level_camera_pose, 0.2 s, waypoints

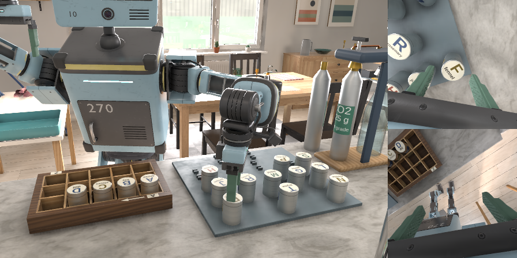R -495 115 896, 0 100 0, -100 0 3, 110. L 101 403 670, 0 100 0, -26 0 -97, 68. Base. Camera 505, 0 35 94, 100 -1 0
R376529474500600500400500503110 L525601417500600500474500403068 B500500500

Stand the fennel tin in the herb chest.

L525602417
